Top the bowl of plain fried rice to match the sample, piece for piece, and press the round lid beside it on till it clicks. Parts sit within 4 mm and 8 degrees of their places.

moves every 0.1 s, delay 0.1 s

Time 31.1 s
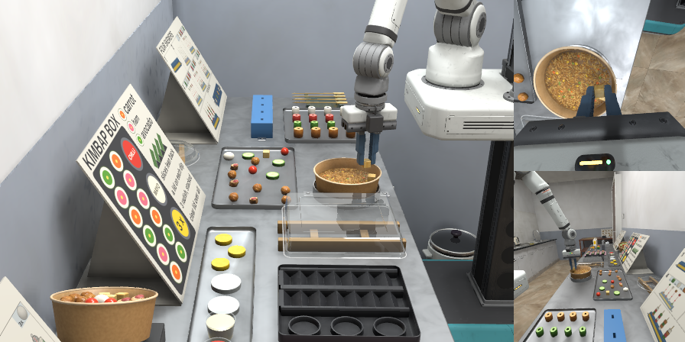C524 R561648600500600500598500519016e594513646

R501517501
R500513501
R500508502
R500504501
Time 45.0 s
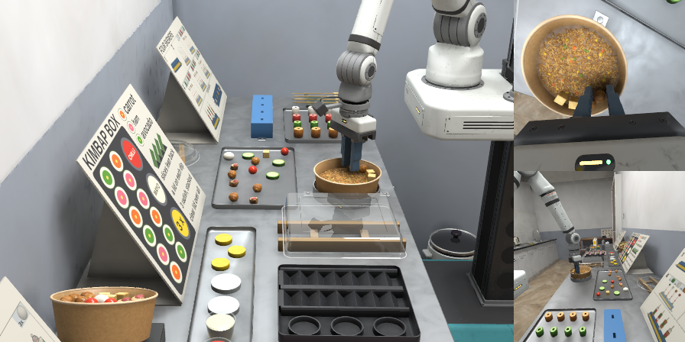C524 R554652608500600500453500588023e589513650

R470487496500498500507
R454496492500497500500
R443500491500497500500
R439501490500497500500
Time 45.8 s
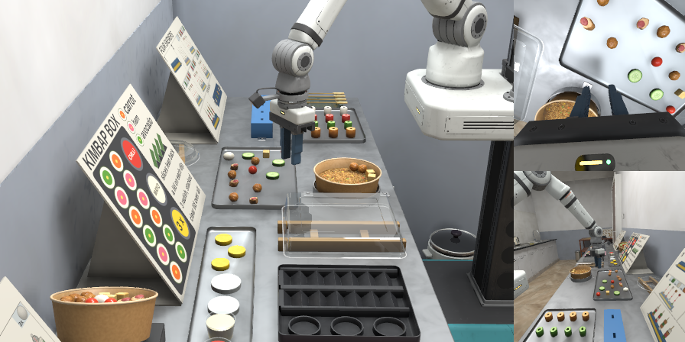C524 R513648601501600500447500585030e569532648

R461520494499497501500
R477520497500497501500
R490517498
R498510500
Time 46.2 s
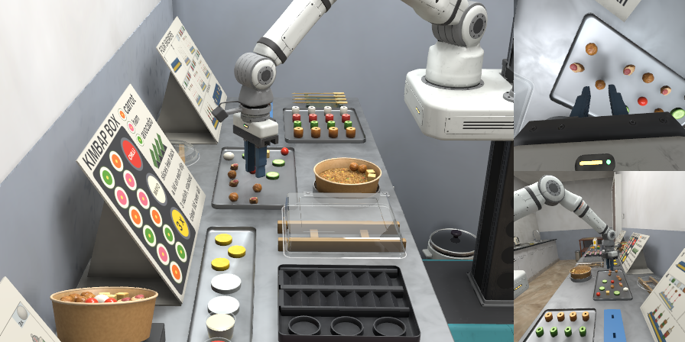C524 R498655599500600501443500582030e561544646

R500504501
hold
hold
hold
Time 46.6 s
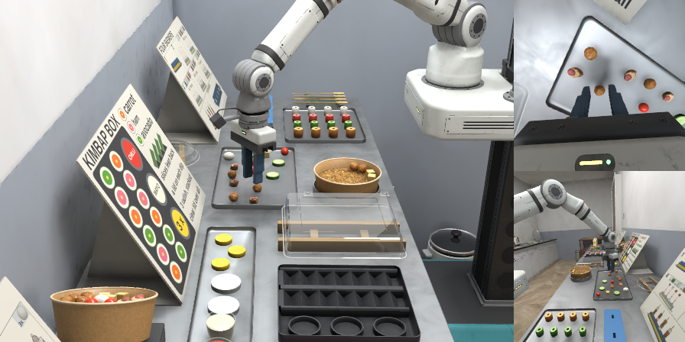C524 R498657598500600500443499582030e561544646

hold
R501506501
R501512502
R501515502
R500513501
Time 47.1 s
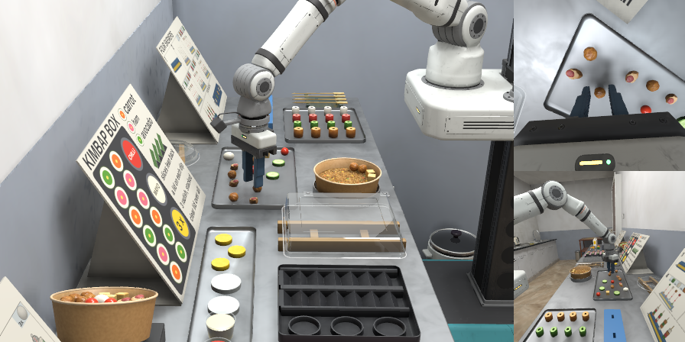C524 R498661599500600500443499582030e560547646

R500509501
R501506501499499500488
hold
R501501502500500500500
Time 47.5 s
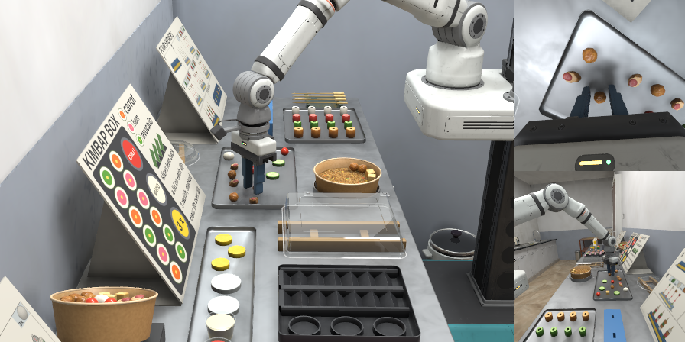C524 R498663598500600500443500582024e560548645

R500500501
R500499501
R500490501
R502479502
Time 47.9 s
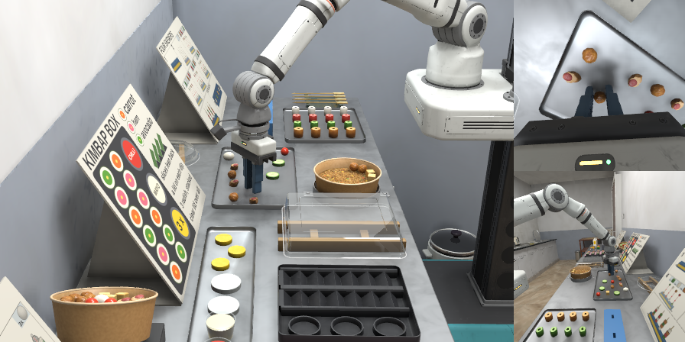C524 R498662598500600500443500582020e560547645

R508469503500498500500
R517466505500496500500
R533470508500495500500
R547478510500494499500
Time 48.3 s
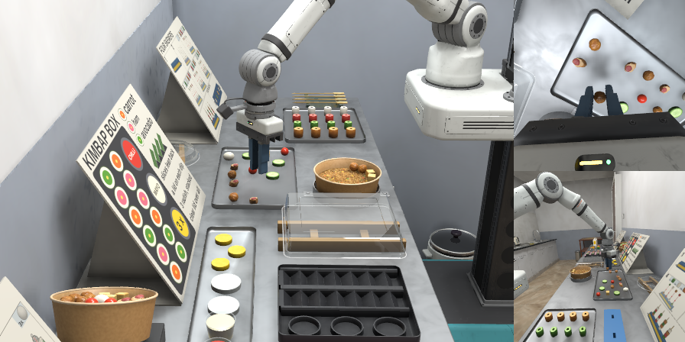C524 R505649600499600500439500579020e567534648

R555487512500493499500
R557494513500493500500
R558499513500493500500
R557501512500493499500
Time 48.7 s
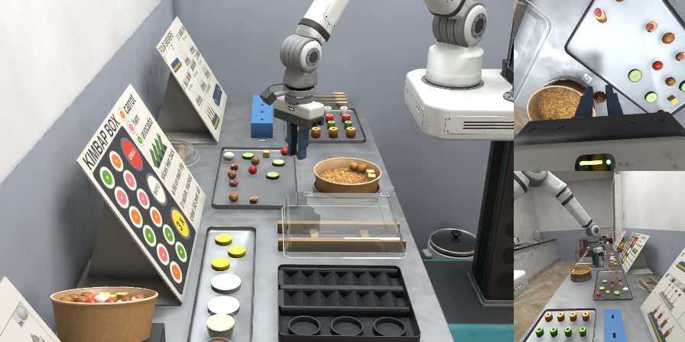C524 R529645604499600500431499573020e580519651

R551503511500493499500
R542505510500493499500
R528508507500494499500
R516509504500496499500
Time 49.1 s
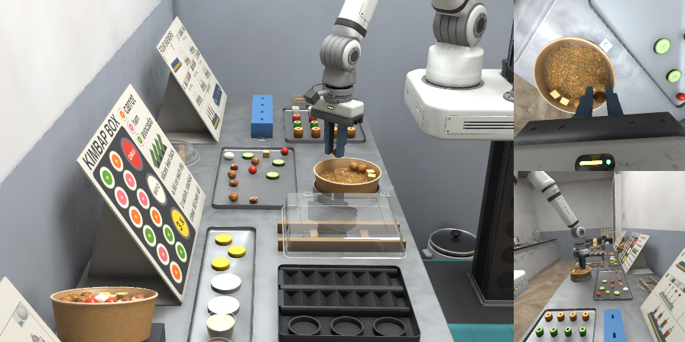C524 R547646608500600500425500566020e588513652

R506507502
R502503502
R500501502500500500500
hold
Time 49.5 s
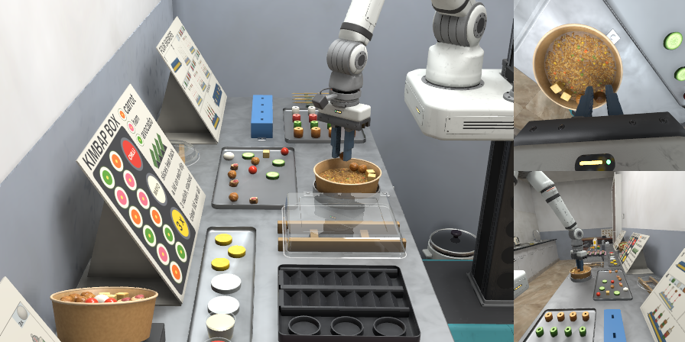C524 R548648608500600500424500564020e588513651

hold
R500508501500501500500
R500514501500502500500
R500516500
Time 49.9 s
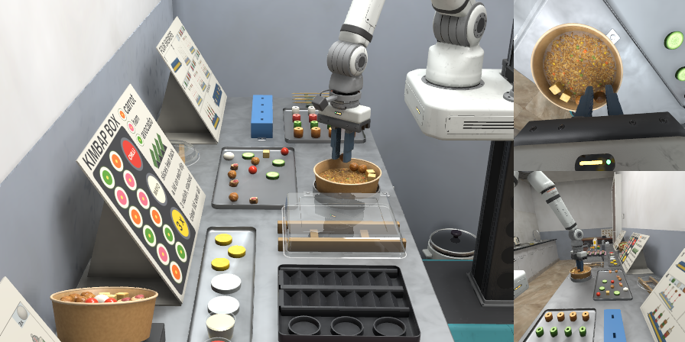C524 R548651608500600500424500565020e586515650

R501512501
R501507503
R501504504
R501503504
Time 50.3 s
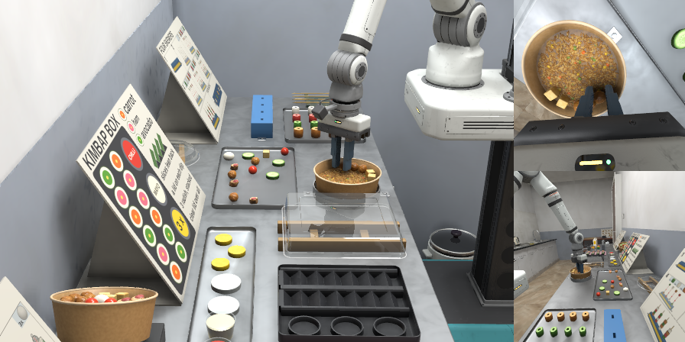C524 R549654609500600500425500566020e585517648

R501503503500500500503
hold
R500499501
R500488501
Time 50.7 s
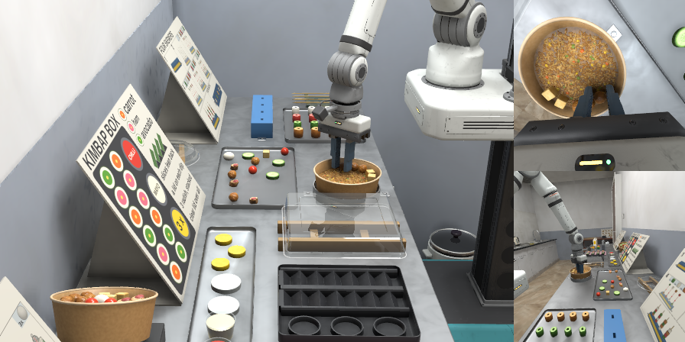C524 R549655609500600500425500566023e585517648

R498478502499501500500
R491480510500506500500
R481488519500511500518
R470496528500516500500
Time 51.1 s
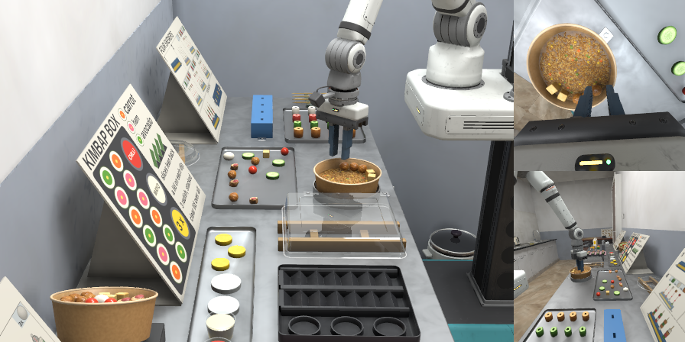C524 R545647612500600500430500572023e586513654

R463499534500520500500
R460501537500522500500
R459503537500523500500
R460506538500523500500
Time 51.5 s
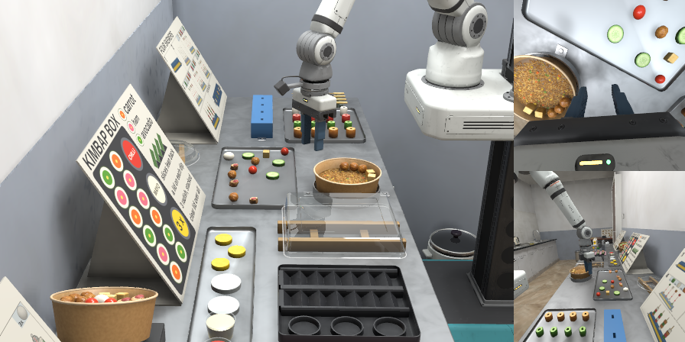C524 R529647627500600500456500590041e578514662

R462510536500522500500
R468515530500522500500
R476520523500522500500
R486519514500517500500
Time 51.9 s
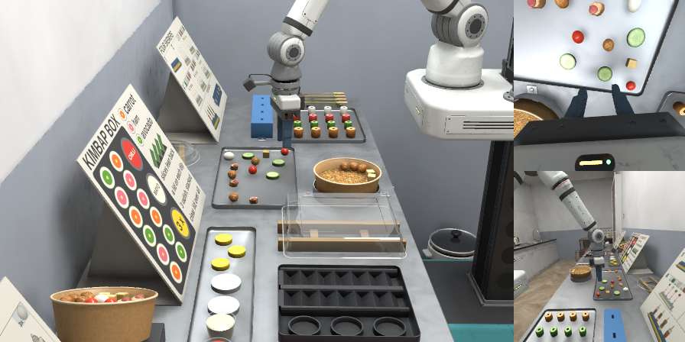C524 R515653639500600500487500599041e568520667

R494515507500512501500
R499509503500506501500
hold
R500501501
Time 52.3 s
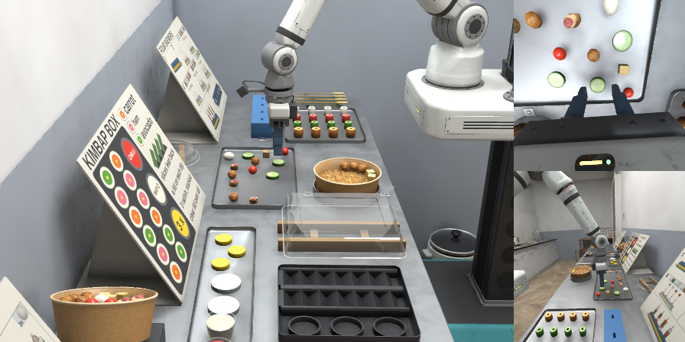C524 R514657641500600500498500600041e565523667

hold
hold
hold
R502507500
R503513498
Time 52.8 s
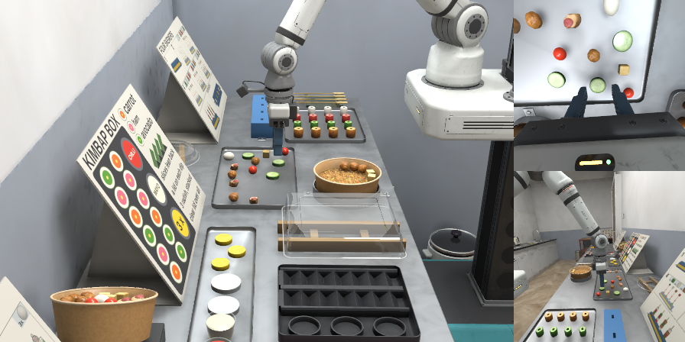C524 R514657641500600500498500600041e565524667

R503518499
R501518500
R500513501
R500507501499500500488
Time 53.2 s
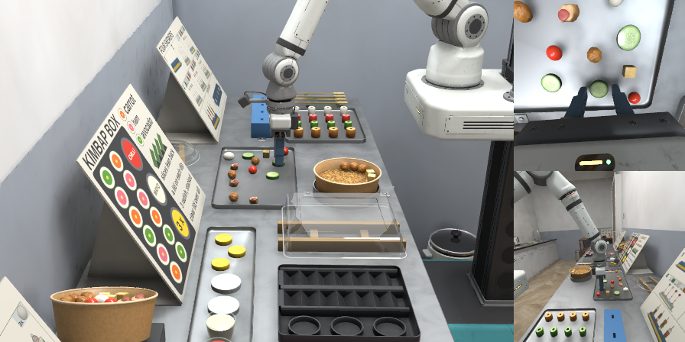C524 R514664640500600500498500600041e562528665

R500503501
hold
hold
R500499501
